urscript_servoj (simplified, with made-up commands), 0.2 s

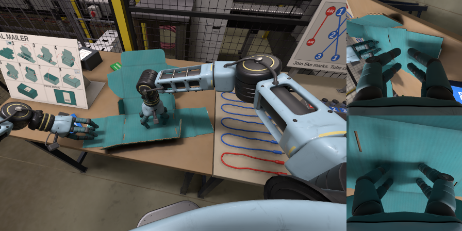R joints 83 17 -104 79 -93 73 154, 494 -43 18, 0 0 -100, 3 100 0, 55, tips 19 -36 131, 19 35 132, -19 35 132, -19 -33 131. L joints 68 59 -87 83 -54 61 85, 492 209 47, -2 -69 -73, 19 71 -68, 12, tips 19 14 131, 19 -14 131, -19 -14 131, -19 15 131. Torso joints 677. Base. Camera 119 -17 568, 56 -16 -81, -28 -96 0
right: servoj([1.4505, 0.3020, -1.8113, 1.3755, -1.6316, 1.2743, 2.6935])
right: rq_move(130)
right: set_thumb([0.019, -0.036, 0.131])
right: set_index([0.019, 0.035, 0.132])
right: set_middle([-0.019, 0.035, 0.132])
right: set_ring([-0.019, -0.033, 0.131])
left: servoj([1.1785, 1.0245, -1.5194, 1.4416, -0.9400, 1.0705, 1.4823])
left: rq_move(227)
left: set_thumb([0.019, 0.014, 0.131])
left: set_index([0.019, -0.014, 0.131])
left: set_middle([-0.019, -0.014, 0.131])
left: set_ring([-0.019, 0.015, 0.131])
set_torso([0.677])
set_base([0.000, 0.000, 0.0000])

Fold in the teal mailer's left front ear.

right: servoj([1.4279, 0.3002, -1.8268, 1.3589, -1.6450, 1.2535, 2.6797])
right: rq_move(165)
right: set_thumb([0.018, -0.033, 0.132])
right: set_index([0.019, 0.022, 0.131])
right: set_middle([-0.019, 0.032, 0.131])
right: set_ring([-0.019, -0.032, 0.132])
left: servoj([1.1324, 1.1776, -1.5125, 1.6467, -0.9618, 1.0475, 1.3463])
left: rq_move(228)
set_torso([0.676])
set_base([0.000, 0.000, -0.0001])
